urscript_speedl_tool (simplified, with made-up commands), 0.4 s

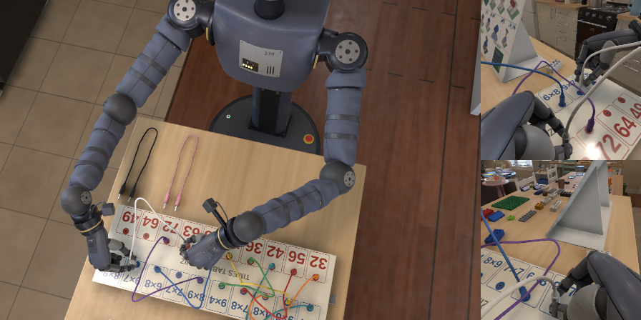R -302 1213 200, 58 81 -9, -15 0 -99, 0, tips 14 36 125, 16 58 126, 7 44 65, -10 42 58, -21 41 52. L -158 1211 245, -47 81 34, 59 0 81, 1, tips 14 -35 124, 16 -57 126, 7 -44 66, -10 -42 58, -22 -41 53. Base. Camera 1291, -1 93 37, 100 1 0

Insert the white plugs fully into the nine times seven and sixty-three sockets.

right: speedl(in_tool([-0.012, 0.000, 0.015, 0.00, 0.00, 0.00]), a=5)
right: rq_move(255)
right: set_thumb([0.000, 0.000, 0.000])
right: set_index([0.000, 0.000, 0.000])
right: set_middle([0.000, 0.000, 0.000])
right: set_ring([0.000, 0.000, 0.000])
right: set_little([0.000, 0.000, 0.000])
left: speedl(in_tool([-0.013, 0.002, 0.017, -0.03, 0.01, -0.02]), a=5)
left: rq_move(254)
left: set_thumb([0.000, 0.000, 0.000])
left: set_index([0.000, 0.000, 0.000])
left: set_middle([0.000, 0.000, 0.000])
left: set_ring([0.000, 0.000, 0.000])
left: set_little([0.000, 0.000, 0.000])
set_base([0.000, 0.000, 0.000])
